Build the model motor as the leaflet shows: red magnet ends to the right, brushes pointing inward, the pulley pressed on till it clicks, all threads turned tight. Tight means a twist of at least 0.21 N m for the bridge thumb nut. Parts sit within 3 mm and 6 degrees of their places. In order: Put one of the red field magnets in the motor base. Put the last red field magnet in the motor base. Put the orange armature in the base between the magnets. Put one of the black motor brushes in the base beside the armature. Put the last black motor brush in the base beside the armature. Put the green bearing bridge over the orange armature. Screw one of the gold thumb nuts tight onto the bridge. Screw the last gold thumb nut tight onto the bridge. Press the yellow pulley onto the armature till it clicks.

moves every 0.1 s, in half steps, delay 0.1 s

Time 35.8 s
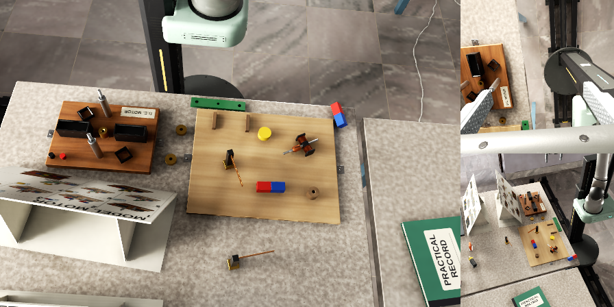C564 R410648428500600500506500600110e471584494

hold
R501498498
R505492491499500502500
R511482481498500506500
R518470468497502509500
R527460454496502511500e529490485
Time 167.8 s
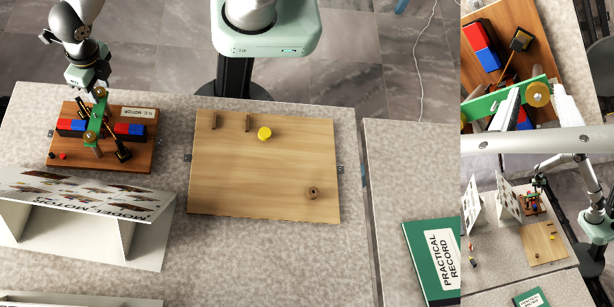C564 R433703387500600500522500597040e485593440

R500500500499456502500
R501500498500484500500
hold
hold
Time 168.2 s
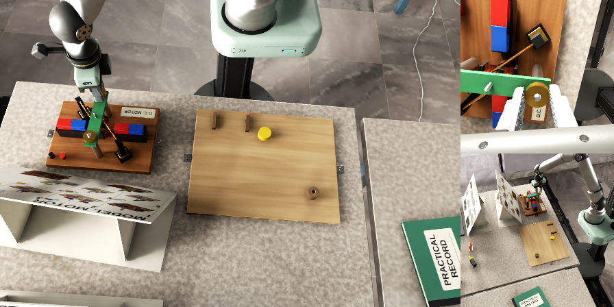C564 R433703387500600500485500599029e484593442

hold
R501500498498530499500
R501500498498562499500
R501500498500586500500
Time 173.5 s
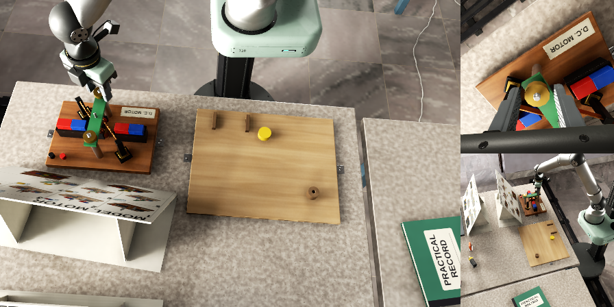C564 R433703387500600500591500458040e493593431

R500500500500388500500
R500500500500388500500
R500500500500390500500
R500500500500390500500
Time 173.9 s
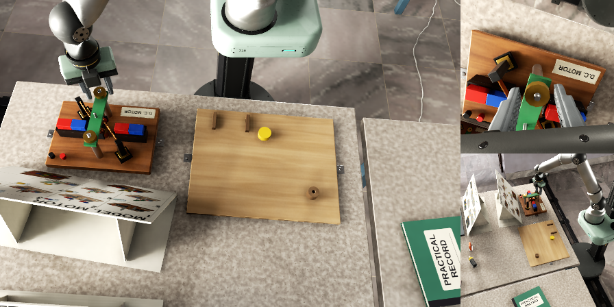C564 R433703387500600500591500541040e489593436

R500500500500390500500
R500500500500390500500
R500500500498398499500
R500500500498416499500
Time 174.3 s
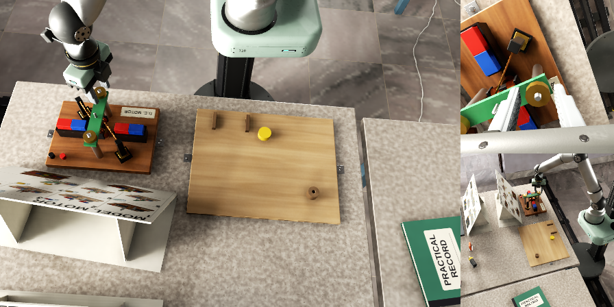C564 R433703387500600500529500596040e485593440

R500500500500446500460
R500500500500476500500
hold
hold
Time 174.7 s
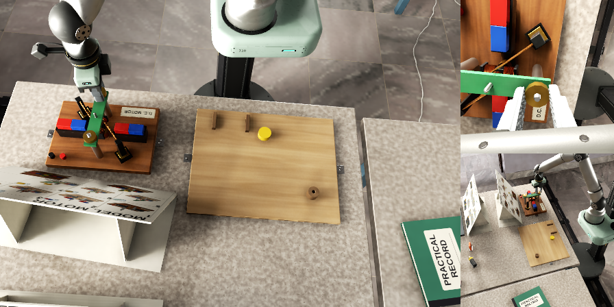C564 R433703387500600500485500599027e483593443

hold
hold
R501500498500530500500
R501500498500560500500
R501500498500584500500
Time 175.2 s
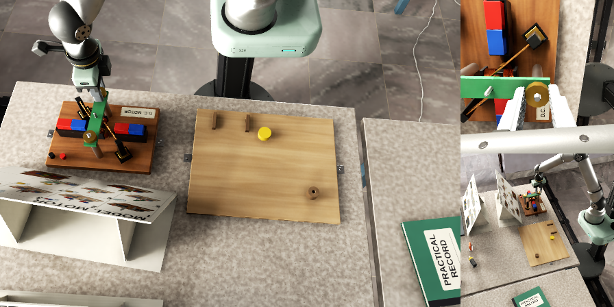C564 R433703387500600500501500600027e484593442

R501500498500604500500
R501500498500612500500
R501500498500612500500
R501500498500612500500
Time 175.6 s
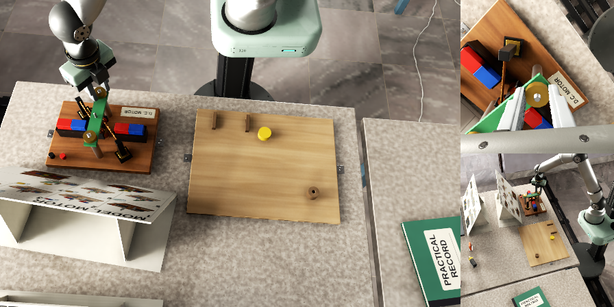C564 R433703388500600500571500571027e487593438

R501500498500612500500
R501500498500612500500
R501500498500614500500
R501500498500614500500
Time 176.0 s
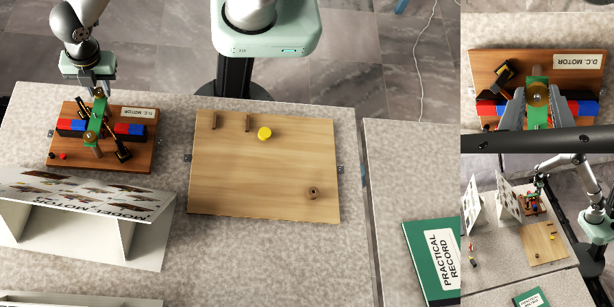C564 R433703388500600500600500493027e491593434

R499500497498612499500
R499500497498612499500
R499500497500612500500
R499500497500612500500
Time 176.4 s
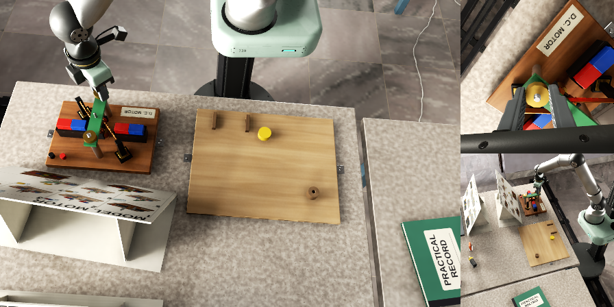C564 R433703388500600500560500420027e495593429

R499500497498612499500
R499500497498614499500
R498500499500614500500
R498500499500612500500
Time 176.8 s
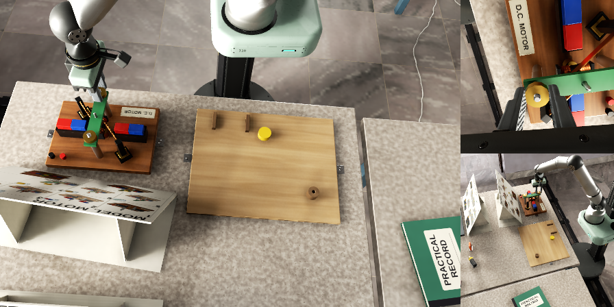C564 R433703387500600500478500403027e499595424

R498500499500612500500
R498500499500612500500
R500500500500612500500
R500500500500612500500
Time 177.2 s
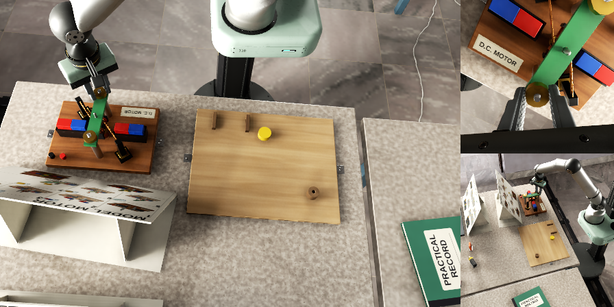C564 R433703387500600500412500453027e503597418

R500500500500608500500
R500500500500592500500
R500500500500570500500
R500500500500540500500
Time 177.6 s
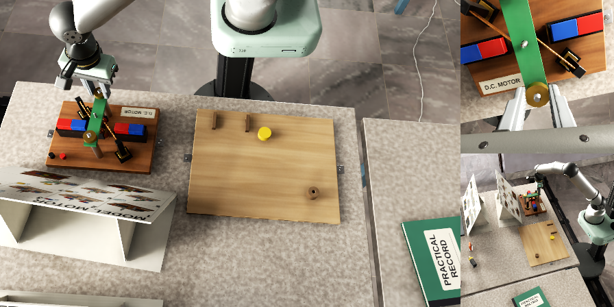C564 R433703387500600500404500526027e508600412

hold
hold
R500500500500500500513
hold
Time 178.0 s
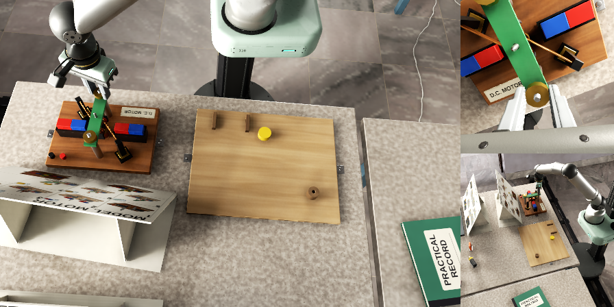C564 R433703387500600500407500537027e509601410

hold
hold
R500500500500494500500
R500500500500470500500
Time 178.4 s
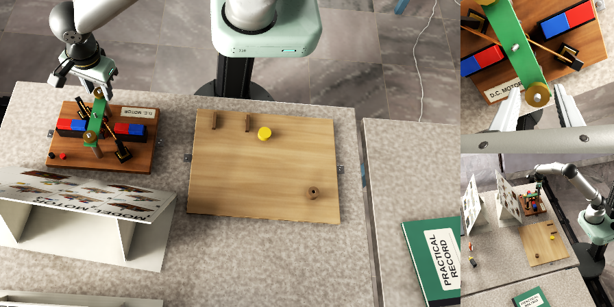C564 R433703387500600500407500537040e509601410

R500500500500444500500
R500500500500418500500
R500500500500398500500
R500500500500390500500
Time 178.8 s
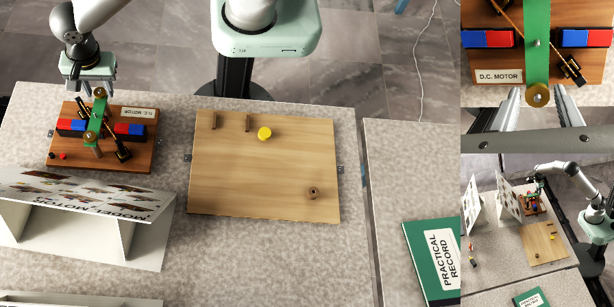C564 R433703387500600500401500487040e506599414

R500500500500388500500
R500500500500388500500
R500498500500390500500
R500498500500390500500
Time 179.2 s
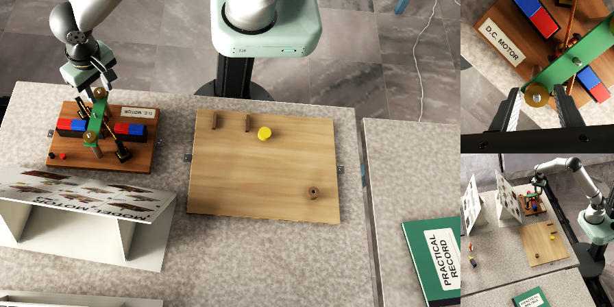C564 R433703387500600500445500416040e502596420

R500500500500388500500
R500502500500388500500
R500500500500390500500
R499498502500390500500
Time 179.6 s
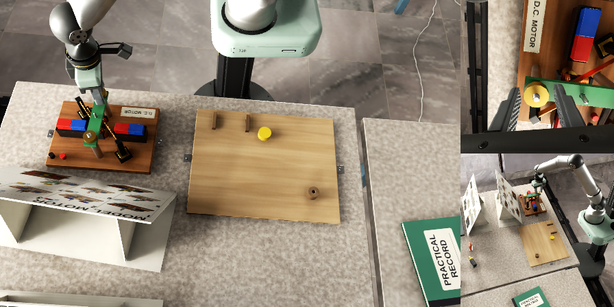C564 R433703387500600500527500404040e497594426

R500500500500388500500
R500500500500388500500
R500500500500390500500
R500500500500390500500
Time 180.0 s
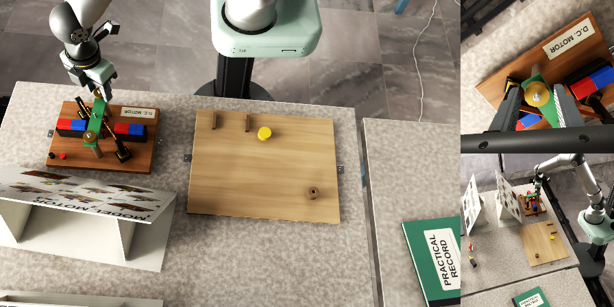C564 R433703387500600500591500458040e493593431

R500500500500388500500
R500500500500388500500
R500500500499390502500
R500500500499390502500
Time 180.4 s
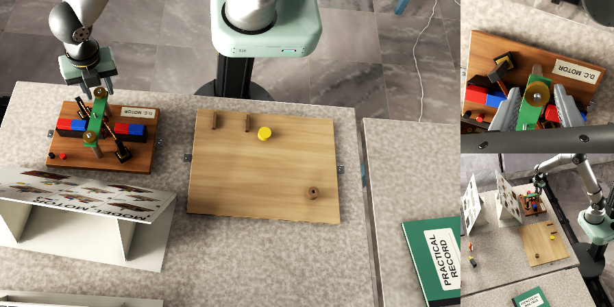C564 R433703387500600500591500541040e489593435

R500500500500388500500
R500500500500388500500
R500500500500392500500
R500500500500408500500
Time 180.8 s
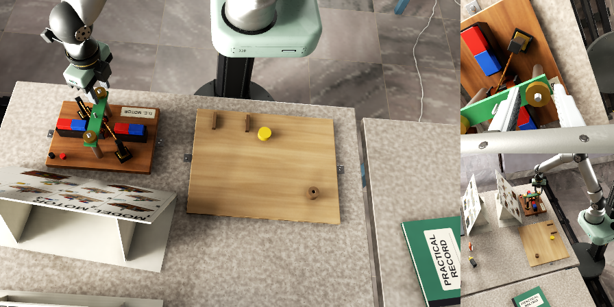C564 R433703387500600500529500596040e486593440

R500500500500430500460
R500500500500462500500
hold
hold
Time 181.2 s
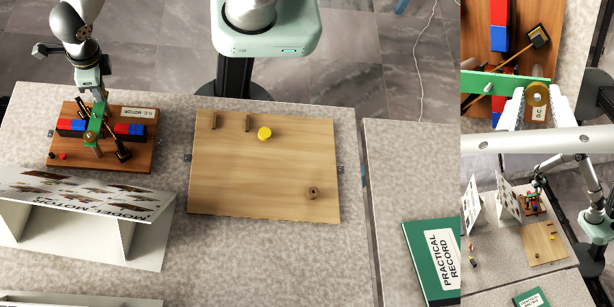C564 R433703387500600500486500599029e483593443

R501500498500500500500
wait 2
R500500500500528500500
R500500500500560500500
R501500498500586500500
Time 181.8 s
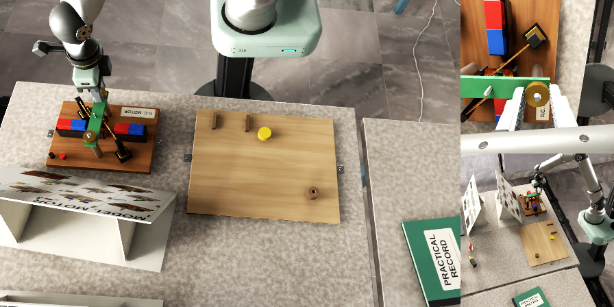C564 R433703387500600500501500600029e483593442

R501500498500604500500
R501500498500610500500
R500500500500610500500
R500500500500610500500
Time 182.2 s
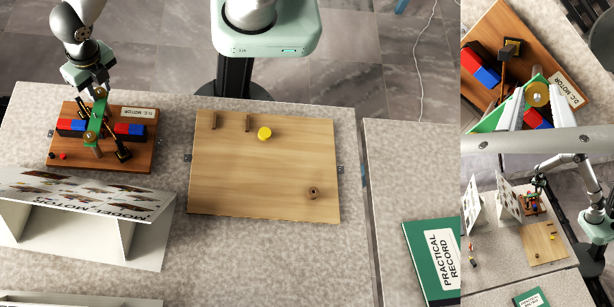C564 R433703387500600500571500570029e487593438

R501500498500612500500
R501500498500612500500
R501500498500612500500
R500500500498612499500
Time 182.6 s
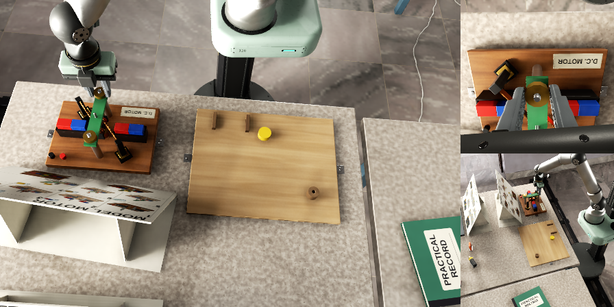C564 R433703387500600500600500492029e491593434

R500500500498610499500
R500500500500610500500
R501500498501612498500
R501500498501612498500
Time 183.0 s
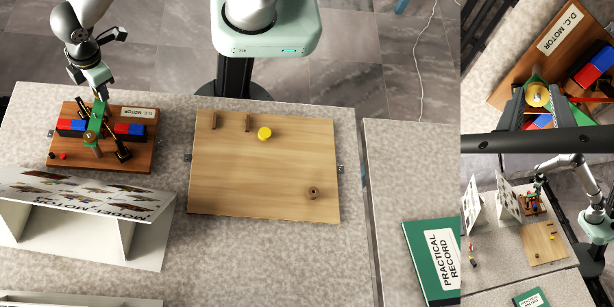C564 R433703387500600500559500419029e495593429

R500500500500610500500
R500500500500612500500
R500500500500612500500
R501500498500610500500
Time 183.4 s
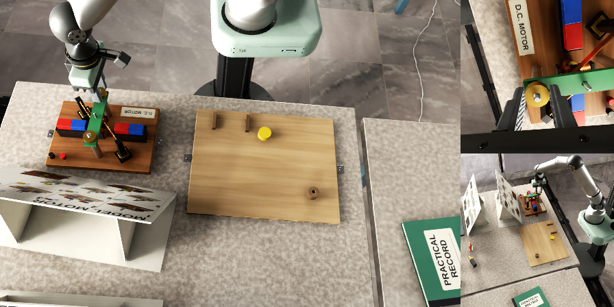C564 R433703387500600500477500403029e499595424

R500500500500610500500
R500500500500612500500
R500500500500612500500
R500500500500612500500e525518464
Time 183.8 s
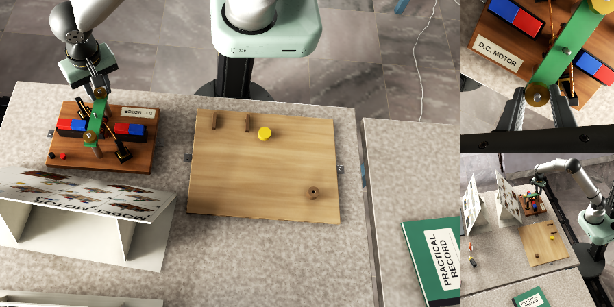C564 R433703387500600500411500454029e503597418

R500500500500608500500
R501500498500592500500
R500500500500570500500
R500500500500538500500
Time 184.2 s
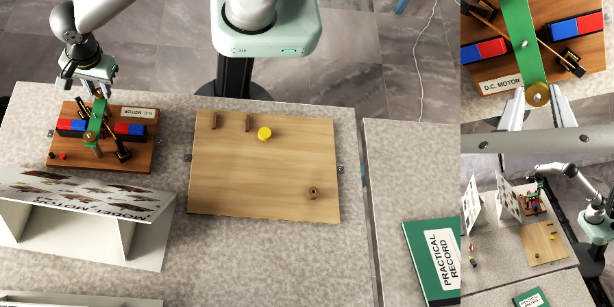C564 R433703387500600499404500527029e508600411

R500500500500512500500
hold
hold
R501500498500500500511
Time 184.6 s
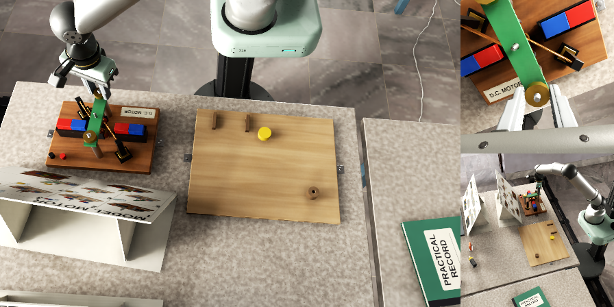C564 R433703387500600500407500537029e509601410

hold
R500500500
hold
R500500500500484500500
R500500500500458500500
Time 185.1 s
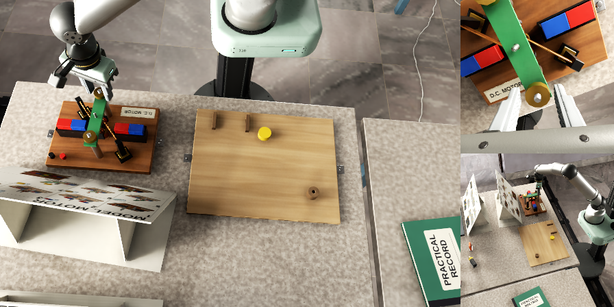C564 R433703387500600500407500537040e509601410

R499500502500430500500
R500500500500406500500
R500500500500392500500
R500500500500388500500
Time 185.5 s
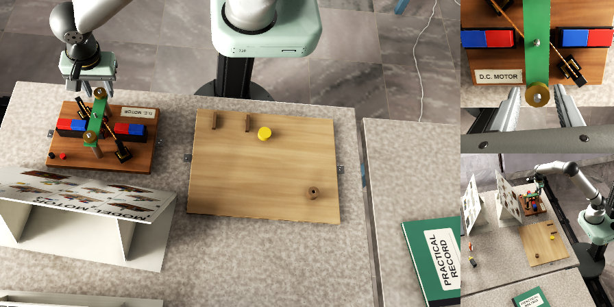C564 R433703387500600500401500487040e506599414

R500500500500388500500
R500500500500388500500
R500500500500390500500
R500500500500390500500
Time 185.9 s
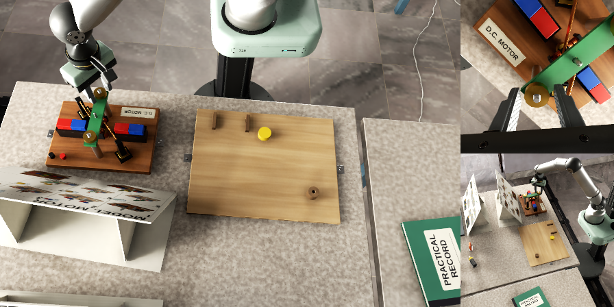C564 R433703387500600500445500416040e501596421

R500498500500390500500
R500500500500390500500
R500500500500388500500
R500500500500388500500
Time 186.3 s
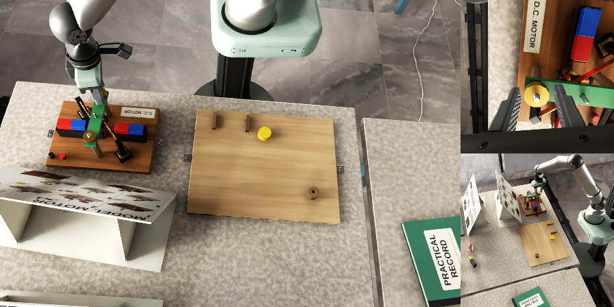C564 R433703387500600500527500404040e497594426

R500500500500388500500
R500500500500390500500
R500500500499390502500
R500500500499388502500
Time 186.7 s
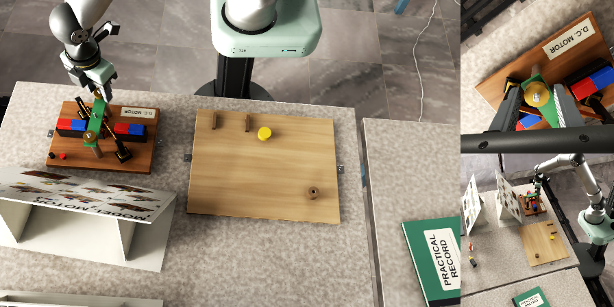C564 R433703387500600500591500458040e493593431

R500500500500388500500
R499500502500390500500
R499500502500390500500
R500500500500388500500
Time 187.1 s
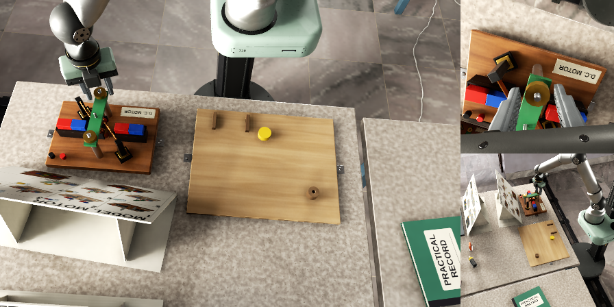C564 R433703387500600499591500541040e489593436

R501500498500388500500
R500500500500390500500
R500500500500400500500
R500500500499418502500
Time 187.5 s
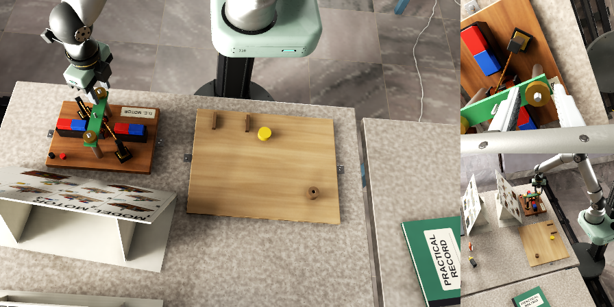C564 R433703387500600500528500596040e485593440

R500500500499446502460
R500500500500476500500
hold
hold
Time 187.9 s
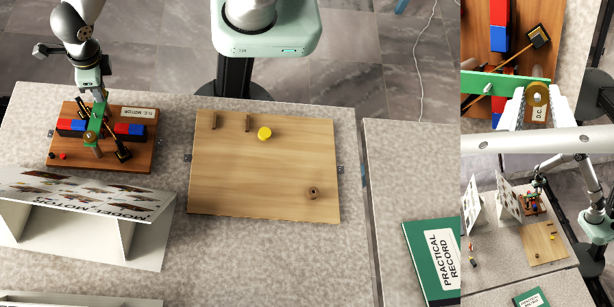C564 R433703387500600500486500599028e483593442

hold
hold
R498500499500530500500
R500500500500562500500
R501500498500586500500
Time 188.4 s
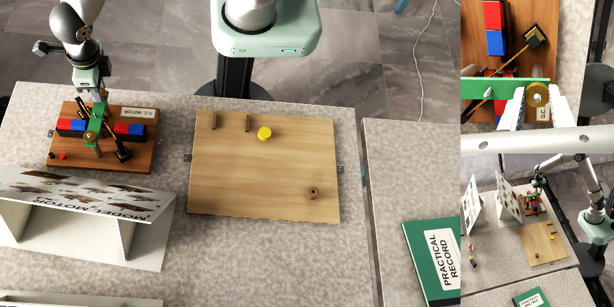C564 R433703387500600500502500600027e484593442

R501500498498606499500
R501500498498614499500
R501500498500614500500
R501500498500614500500
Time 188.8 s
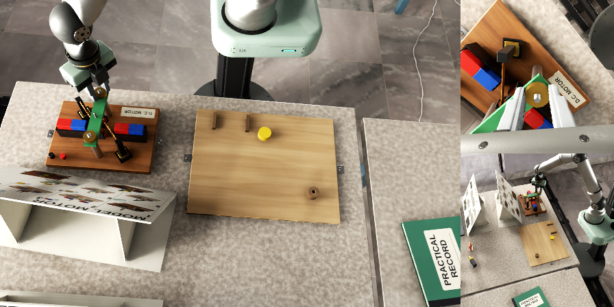C564 R433703388500600500573500568027e487593438

R501500498500614500500
R501500498500614500500
R501500498500614500500
R499500497500616500500
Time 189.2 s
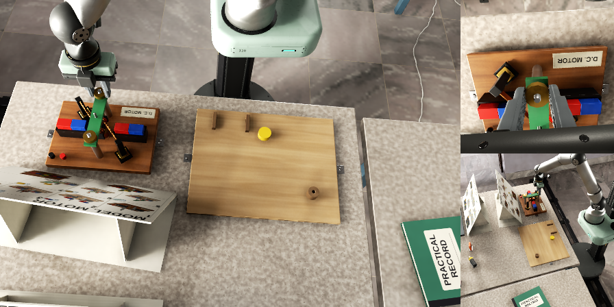C564 R433703388500600500599500487027e491593433

R499500497500616500500
R499500497498614499500
R499500497498614499500
R499500497500616500500
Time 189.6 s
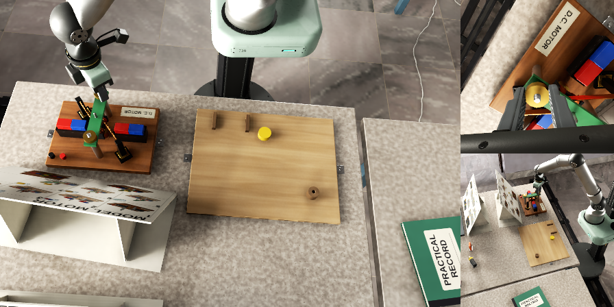C564 R433703388500600500553500415027e495594429

R499500497500616500500
R498500499500614500500
R498500499500612500500
R498500499500596500500
